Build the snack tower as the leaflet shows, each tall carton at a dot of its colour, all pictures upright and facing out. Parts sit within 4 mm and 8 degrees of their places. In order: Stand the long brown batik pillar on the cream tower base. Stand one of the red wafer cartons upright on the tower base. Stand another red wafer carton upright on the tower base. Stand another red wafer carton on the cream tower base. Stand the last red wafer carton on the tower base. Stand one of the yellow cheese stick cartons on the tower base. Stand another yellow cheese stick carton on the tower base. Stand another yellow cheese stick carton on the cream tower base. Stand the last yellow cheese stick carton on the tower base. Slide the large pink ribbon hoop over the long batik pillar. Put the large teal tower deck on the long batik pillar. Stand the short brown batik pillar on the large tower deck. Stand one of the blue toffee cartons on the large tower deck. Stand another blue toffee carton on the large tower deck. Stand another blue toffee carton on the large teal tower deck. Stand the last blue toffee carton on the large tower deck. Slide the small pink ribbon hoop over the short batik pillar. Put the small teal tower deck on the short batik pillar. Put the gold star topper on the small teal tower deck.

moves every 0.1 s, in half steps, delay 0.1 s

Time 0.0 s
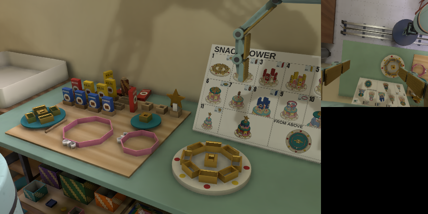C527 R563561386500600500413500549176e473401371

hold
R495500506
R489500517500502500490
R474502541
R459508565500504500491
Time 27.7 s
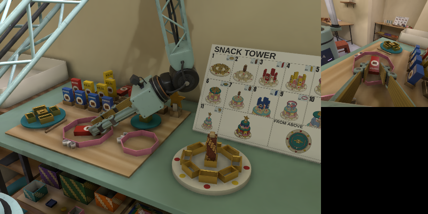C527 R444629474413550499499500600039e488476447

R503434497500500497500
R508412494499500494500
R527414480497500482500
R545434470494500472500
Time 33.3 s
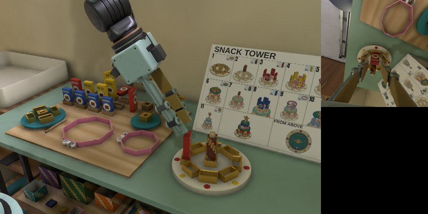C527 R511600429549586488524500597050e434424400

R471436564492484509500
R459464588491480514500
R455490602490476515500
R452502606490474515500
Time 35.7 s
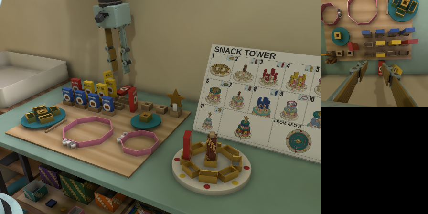C527 R456603546504600497421505561056e425449455

R483566540505488507500
R491572524505494504500
R496570507
R499564502504498501500
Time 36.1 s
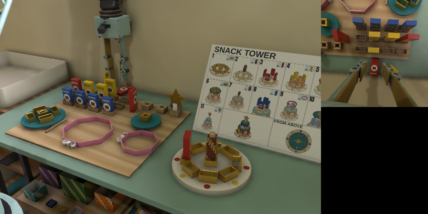C527 R452616554501600498417501555056e426458465

R500548500
R500530500
hold
R501504498
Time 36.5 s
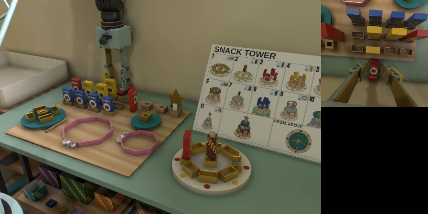C527 R452625554500600500416500555056e428462469

hold
hold
R500506500
R499514502
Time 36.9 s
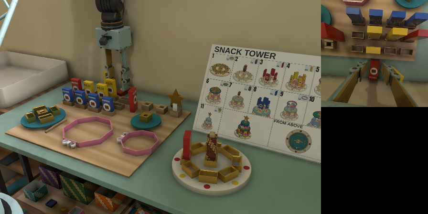C527 R452625554500600500416500555056e428462469

R499524502
R500526500500500500487
R500522500
R500514500
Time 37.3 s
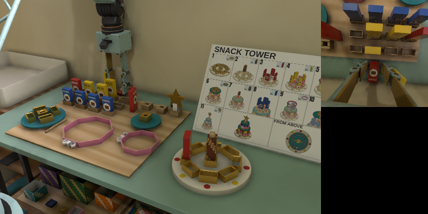C527 R452629554500600500416500555056e428464471

R500506500
hold
R500500500500500500492
hold
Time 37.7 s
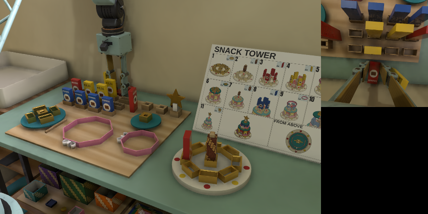C527 R452631554500600500416500555040e428465472

hold
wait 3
R500488500
R500470500
R500440500
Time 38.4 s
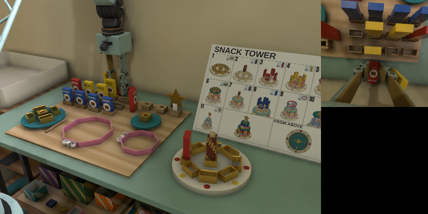C527 R452630554500600500416500555039e428464471

R500418500
R500398500
R500394497
R496394489499504502500
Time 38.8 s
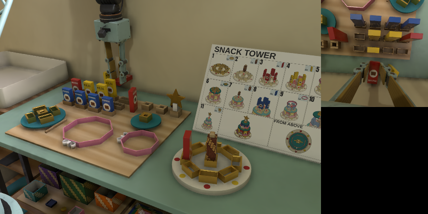C527 R452615554500600501416500555039e426457464

R492402475499510502500
R483432442497520500500
R476466413497530500500
R470496398499536502500
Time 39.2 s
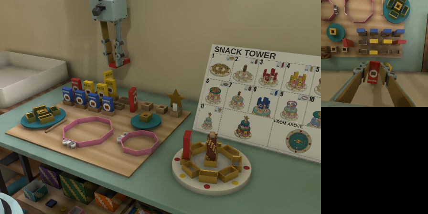C527 R450595548500600501420500561039e423447452

R470508392497536503500
R468518394496536502500
R470524395494536501500
R469526396496536502500
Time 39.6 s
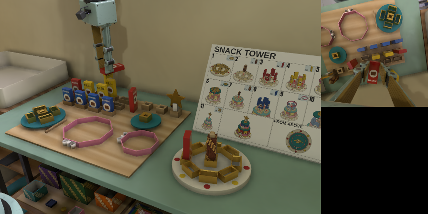C527 R444596527500600502438499579039e419437438

R469526396496536502500
R470524395496536502500
R470524398496536502500
R472526399496534502500
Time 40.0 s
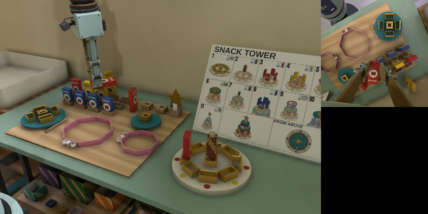C527 R438601506501600502461499592039e415431427

R471528403496532502500
R474534412496530502500
R477538421496528502500
R481546435496522502500
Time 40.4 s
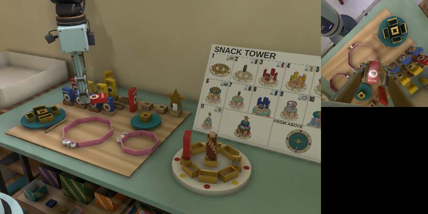C527 R432607486501600501484499599039e413427419

R484550448497518500500
R490554465497512500500
R494552479499506502500
R498542493500502500500
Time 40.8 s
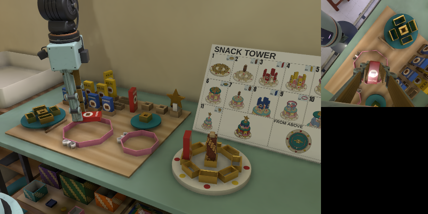C527 R429618475500600500497500600039e414428422

R500528497
R500512500
R500504500500500500500
hold
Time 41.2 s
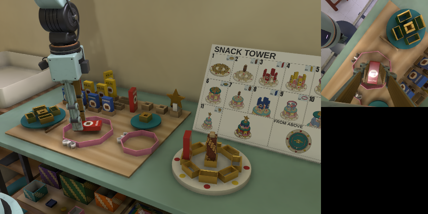C527 R428624474500600500498500600039e415431428

hold
R500506500
R498512499
R498518499
R500516500501500498500
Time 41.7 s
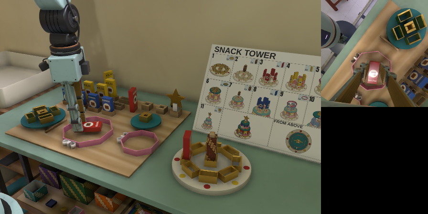C527 R428626474500600500498500600039e416432430

R500514503
R500510500
R500506500
hold
